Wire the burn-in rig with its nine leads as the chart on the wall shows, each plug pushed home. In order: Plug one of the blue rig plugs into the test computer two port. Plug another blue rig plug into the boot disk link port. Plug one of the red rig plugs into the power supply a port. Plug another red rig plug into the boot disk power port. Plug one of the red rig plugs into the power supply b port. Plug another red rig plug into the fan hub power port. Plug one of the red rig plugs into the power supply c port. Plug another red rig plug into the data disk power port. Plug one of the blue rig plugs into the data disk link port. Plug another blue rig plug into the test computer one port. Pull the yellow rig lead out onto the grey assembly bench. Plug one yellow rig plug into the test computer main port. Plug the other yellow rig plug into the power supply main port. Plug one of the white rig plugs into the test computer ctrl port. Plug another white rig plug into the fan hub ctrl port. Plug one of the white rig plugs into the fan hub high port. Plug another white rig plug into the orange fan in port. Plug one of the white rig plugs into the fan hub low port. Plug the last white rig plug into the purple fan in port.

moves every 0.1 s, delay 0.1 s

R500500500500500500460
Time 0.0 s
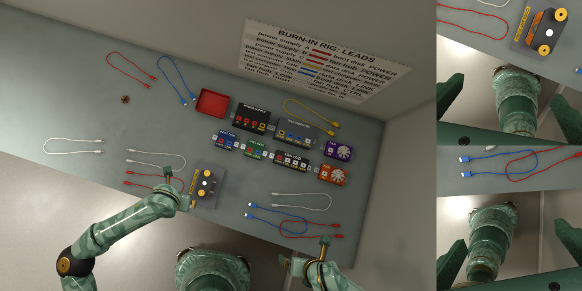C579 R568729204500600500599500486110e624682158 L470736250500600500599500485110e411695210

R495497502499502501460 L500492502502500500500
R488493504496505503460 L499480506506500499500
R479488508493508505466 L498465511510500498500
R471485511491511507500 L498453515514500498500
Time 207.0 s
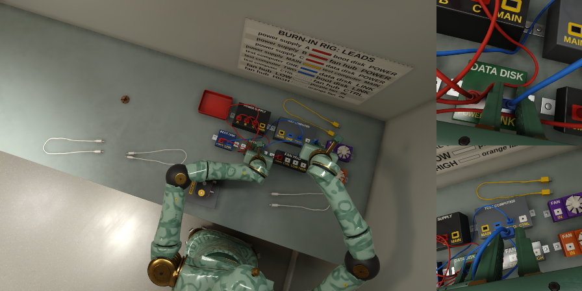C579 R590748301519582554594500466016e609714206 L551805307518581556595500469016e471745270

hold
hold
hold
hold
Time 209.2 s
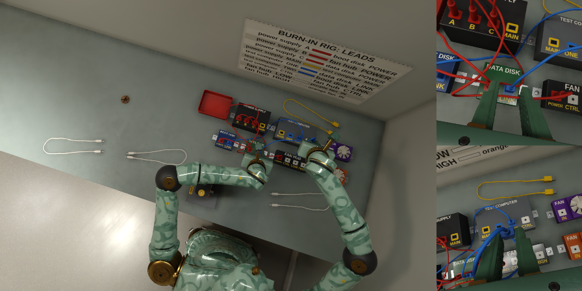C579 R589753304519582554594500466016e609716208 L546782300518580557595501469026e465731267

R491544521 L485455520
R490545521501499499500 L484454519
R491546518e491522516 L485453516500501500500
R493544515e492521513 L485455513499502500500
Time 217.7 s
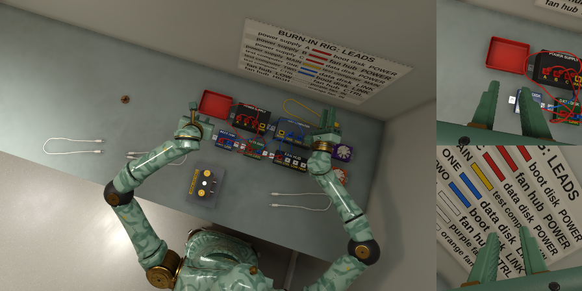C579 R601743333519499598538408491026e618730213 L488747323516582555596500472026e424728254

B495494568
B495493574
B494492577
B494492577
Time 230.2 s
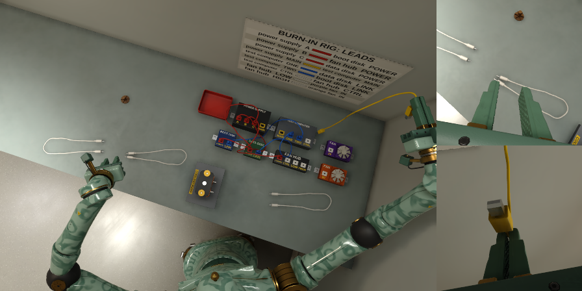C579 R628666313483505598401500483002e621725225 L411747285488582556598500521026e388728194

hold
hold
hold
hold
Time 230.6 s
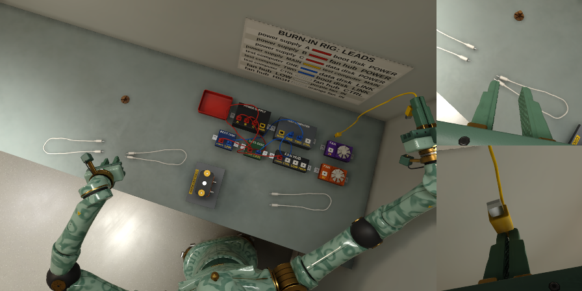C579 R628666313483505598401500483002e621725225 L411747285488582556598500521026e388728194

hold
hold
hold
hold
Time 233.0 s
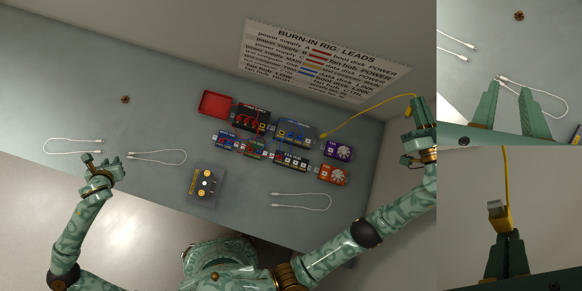C579 R628666313483505598401500483002e621725225 L411747285488582556598500521026e388728194

hold
hold
hold
hold
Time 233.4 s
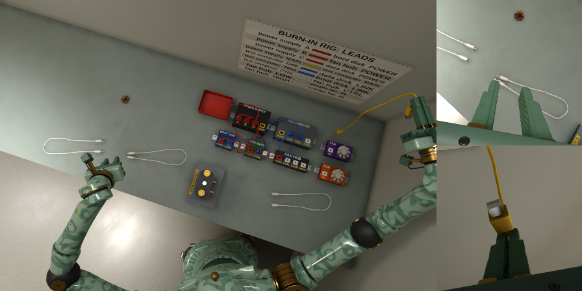C579 R628666313483505598401500483002e621725225 L411747285488582556598500521026e388728194

hold
hold
hold
hold
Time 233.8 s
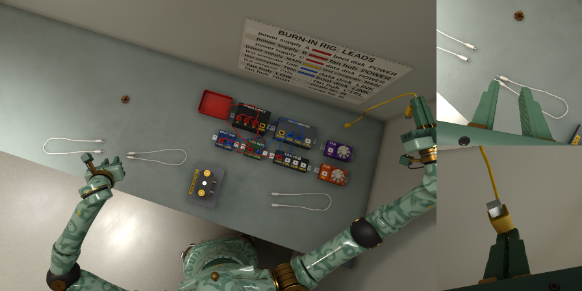C579 R628666313483505598401500483002e621725225 L411747285488582556598500521026e388728194

hold
hold
hold
hold
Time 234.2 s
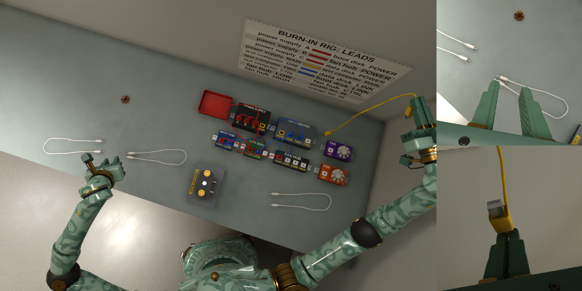C579 R628666313483505598401500483002e621725225 L411747285488582556598500521026e388728194

hold
hold
hold
hold
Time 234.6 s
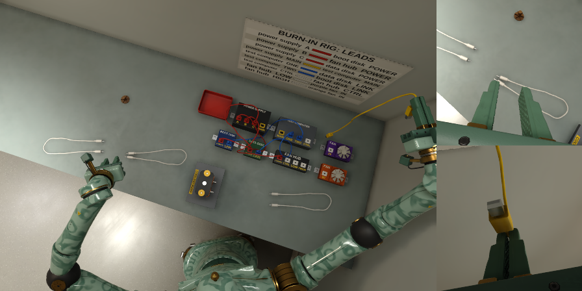C579 R628666313483505598401500483002e621725225 L411747285488582556598500521026e388728194

hold
hold
hold
hold
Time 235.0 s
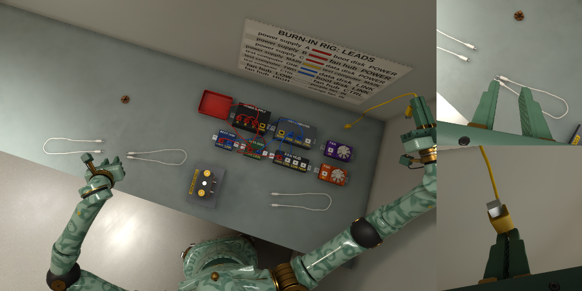C579 R628666313483505598401500483002e621725225 L411747285488582556598500521026e388728194

hold
hold
hold
hold
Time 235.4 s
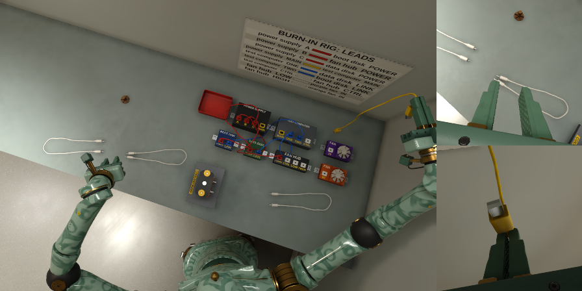C579 R628666313483505598401500483002e621725225 L411747285488582556598500521026e388728194

hold
hold
hold
hold
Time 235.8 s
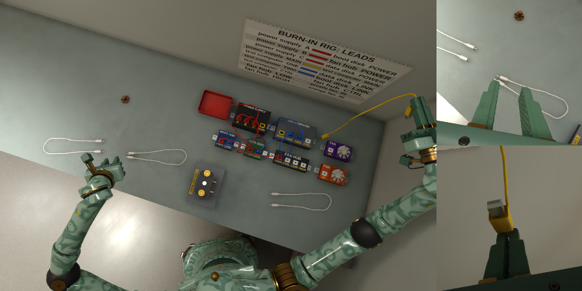C579 R628666313483505598401500483002e621725225 L411747285488582556598500521026e388728194

hold
hold
hold
hold
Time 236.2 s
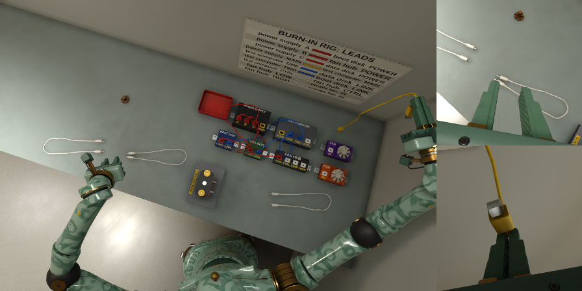C579 R628666313483505598401500483002e621725225 L411747285488582556598500521026e388728194

hold
hold
hold
hold
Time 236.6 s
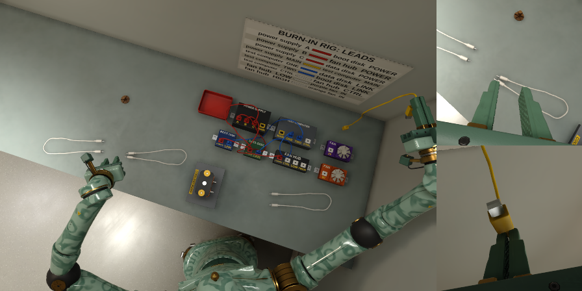C579 R628666313483505598401500483002e621725225 L411747285488582556598500521026e388728194

hold
hold
hold
hold
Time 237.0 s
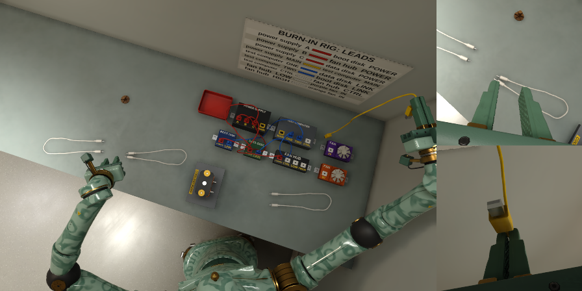C579 R628666313483505598401500483002e621725225 L411747285488582556598500521026e388728194

hold
hold
hold
hold
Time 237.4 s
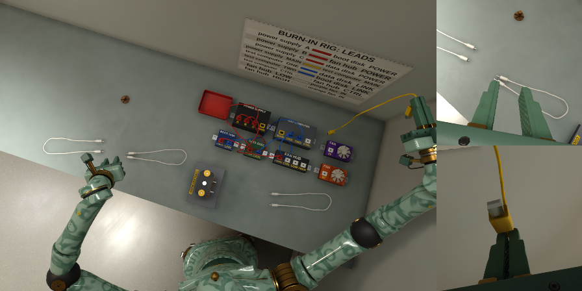C579 R628666313483505598401500483002e621725225 L411747285488582556598500521026e388728194

hold
R499499498500499500500
R493499492499497500500
R486499484499495500500
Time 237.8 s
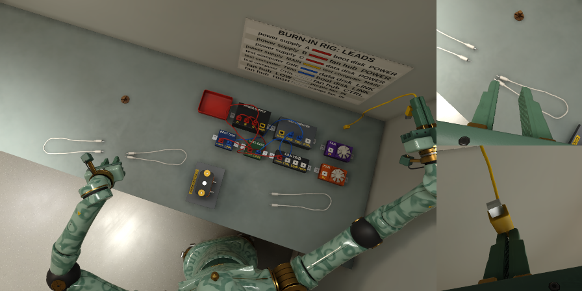C579 R628666313482505598402500482002e621725225 L411747285488582556598500521026e388728194

R478499476498493500500
R473499470496491499500
R469499468496490499500
R468499467496490499500
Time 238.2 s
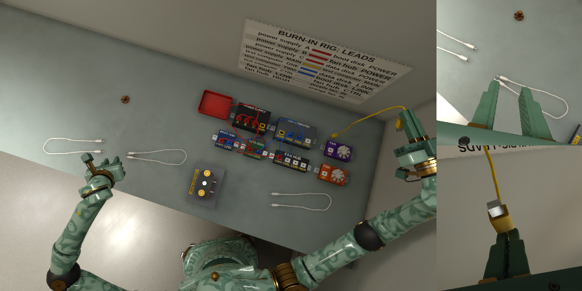C579 R619665303473509596404500473002e624727223 L411747285488582556598500521026e388728194

R468500467496489499500e506499491
R468500467495489498500e505497489
R467500468495489498500e502497493
R466500468496489498500
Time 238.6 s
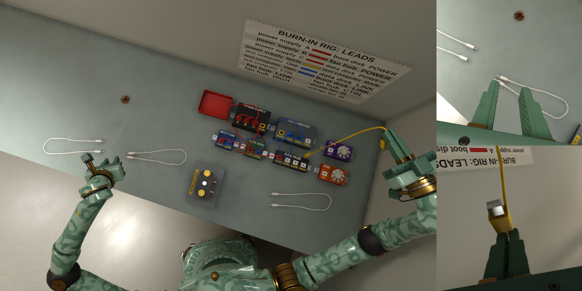C579 R606666290460515590409500459002e627727219 L411747285488582556598500521026e388728194

R466501469496489498500
R466500470495489498500
R466500470495489498500
R465500470496490497500
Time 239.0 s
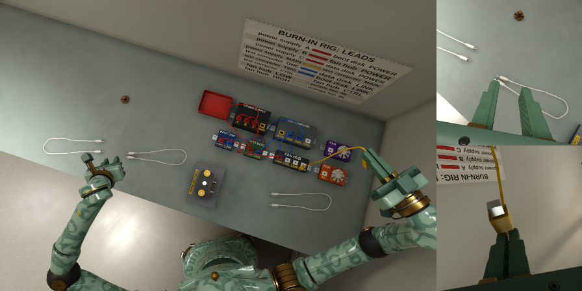C579 R592666277447522582416500446003e627726218 L411747285488582556598500521026e388728194

R464502472496490497500
R464502473496489497500
R463502474496489497500
R462502475495489496500
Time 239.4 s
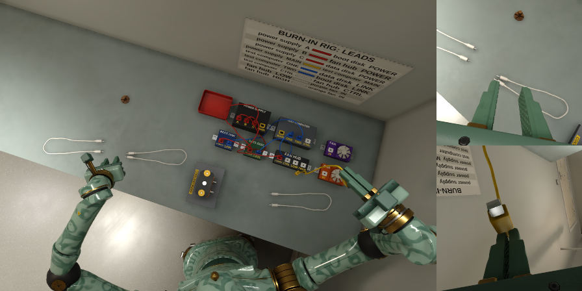C579 R577667266437529572424500434003e625723218 L411747285488582556598500521026e388728194

R461504477495489496500
R461506479496489495500
R462510481496490495500
R462514482496490495500
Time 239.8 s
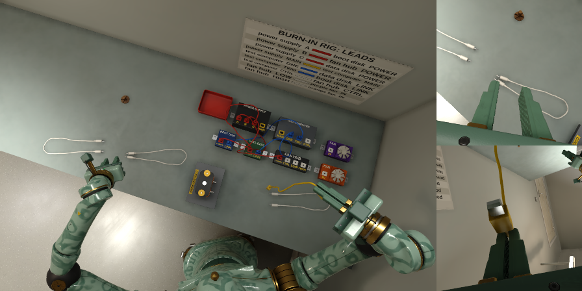C579 R561670257430538560435500424003e621719220 L410747285488582556598500521026e388728194

R462517483496491496500
R464519485496491496500
R468519488497492495500
R472518491497493496500
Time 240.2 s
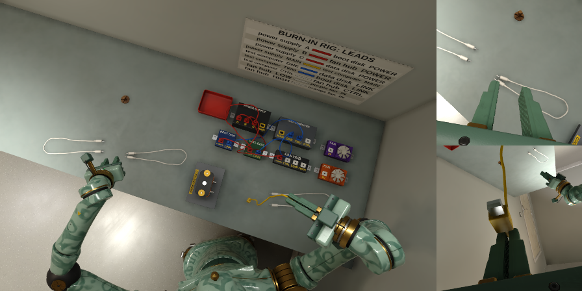C579 R546677250426546549445500416003e617719225 L410747285488582556598500521026e388728194

R478516494498495497500
R483513496498496497500
R488509497499497498500
R491506498499498498500
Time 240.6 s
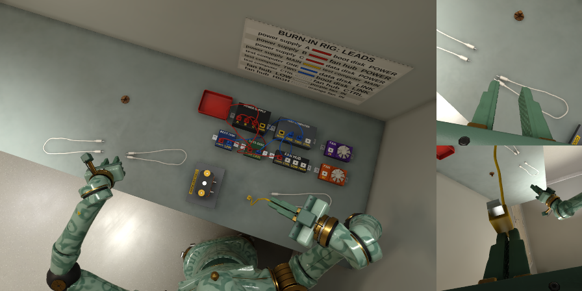C579 R537684248425551542451500413003e614720229 L411747285488582556598500521026e388728194

R495503499
R498501499500499500500
hold
hold
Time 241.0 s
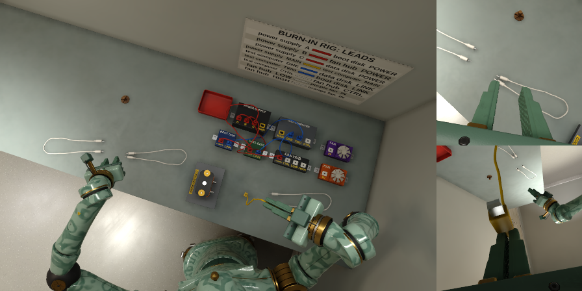C579 R535685248425552541453500412003e613720230 L410747285488582556598500521026e388728194

hold
hold
hold
hold
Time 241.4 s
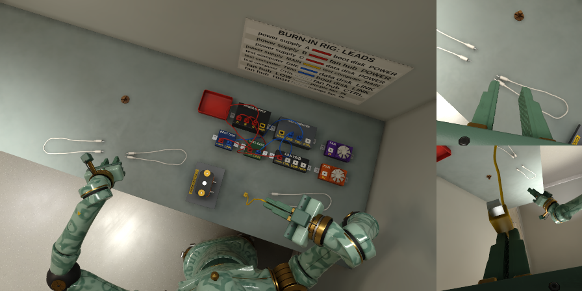C579 R535685248425552541453500412003e613720230 L410747285488582556598500521026e388728194

hold
hold
hold
R500499500 B500501499
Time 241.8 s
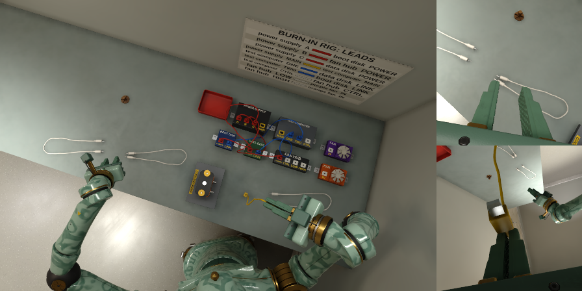C579 R535685248425552541453500412003e613720230 L410747285488582556598500521026e388728194

R499499501 B499501497
R498499501500499500500 B499502496
R498500502 B499502494
R497500503500499500500 B499503493
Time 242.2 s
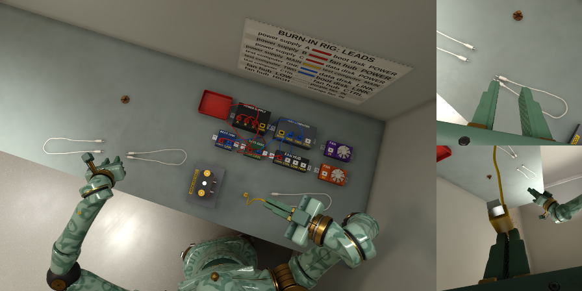C579 R535685248425552541453500412003e613720229 L411747285488582556598500521026e388728194

R496500504500498500500 B498503491
R496499503 B498504490
R496499503500498500500 B497505489
R495499505500497500500 B497506488
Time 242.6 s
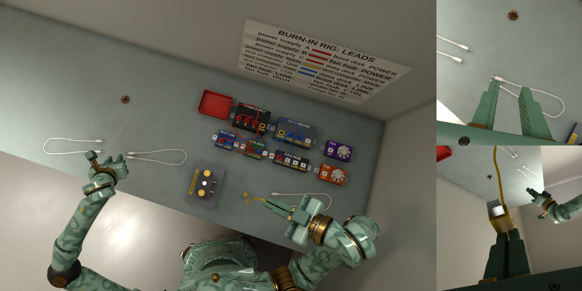C579 R535685248425552541452500412003e613720227 L414747287490582557598500518026e388728196

R494500506500497500500 B497506486
R494500506500497500500 B497506484
R494499507501497500500 B496507483
R493499507501496500500 B496507482
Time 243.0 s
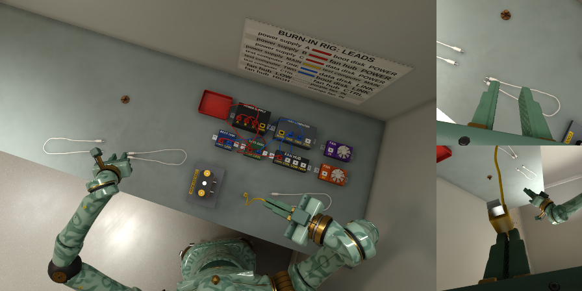C579 R535685248425552541452500412003e612720223 L418747289492582557599500514026e388728200

R492499507500496500500 B496508482
R492500509500497500500 B496508481
R492500509500496500500 B496509479
R491499508500496500500 B496509478
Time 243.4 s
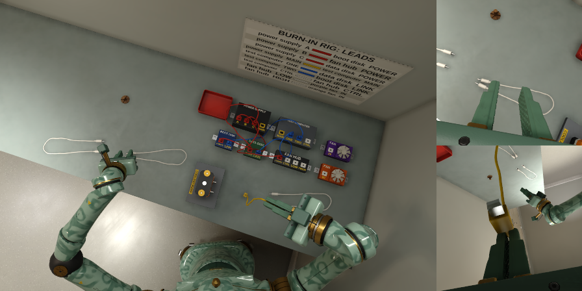C579 R535685248425552541453500412003e611720217 L424747292496582557600500508026e389728205

R491499509500496501500 B495510477
R490499510500496501500 B495510477
R490499510500495500500 B495510476
R490499510501495500500 B495510476
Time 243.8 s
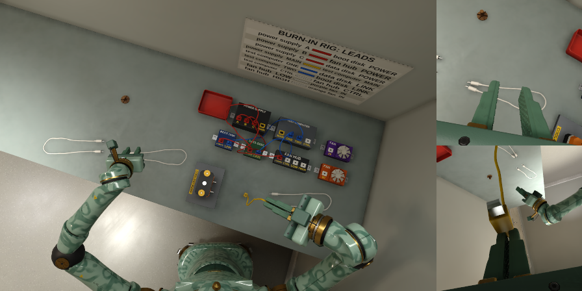C579 R535685248425552541452500412003e609720212 L430747295499582557600500502026e390728209

R490500511501495500500 B494510475
R490500511500495500500 B494510475
R490499511500495500500 B495511475
R490499511500495500500 B495511474
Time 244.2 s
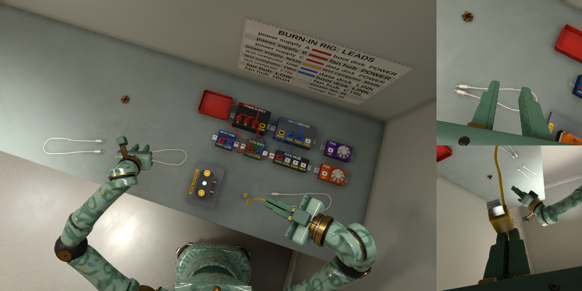C579 R535685248425552541453500412003e605720204 L439747298504582557600500494026e392728216

R489500511500495500500 B495511474
R489500510500495500500 B494511474
R490499510501496500500 B494511474
R489499511501496500500 B494511474
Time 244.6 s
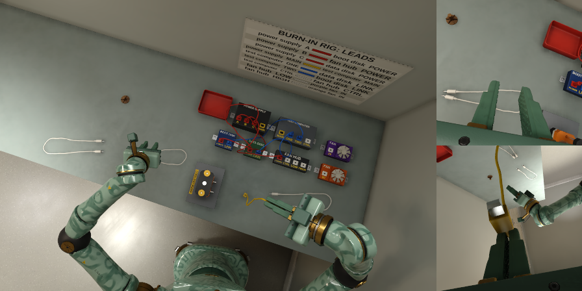C579 R535685249425552541452500412003e603719199 L446747300508582557599500487026e393728221

R490499511500495501500 B495511474
R490500511500495501500 B495511475
R490500511500495500500 B495510475
R490499511500495500500 B495510476
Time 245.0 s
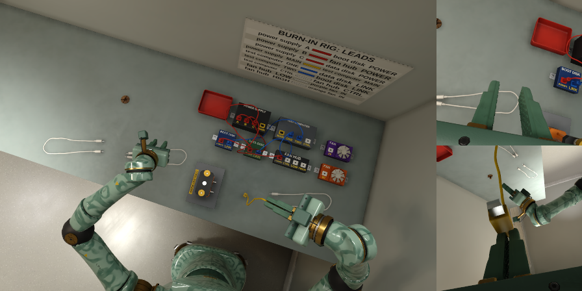C579 R535685249425552541452500412003e598718193 L454747301512582556598500480026e396728226

R490498510500496500500 B495510476
R491499510501496500500 B495510477
R491499509501496500500 B495509477
R491499508500496500500 B495509478
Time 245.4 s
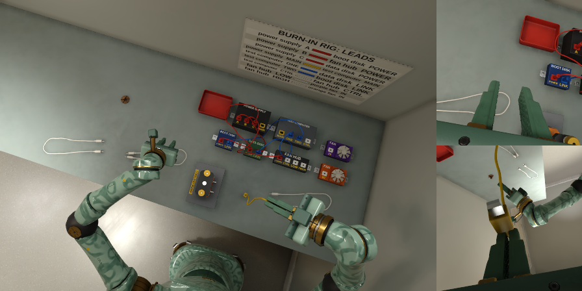C579 R535685249425552541452500412003e592716187 L461747302516582555596500473026e398728231

R492499508500496500500 B496509479
R492499508500496500500 B496509480
R492500509500496500500 B496508481
R493500508500497500500 B496507482
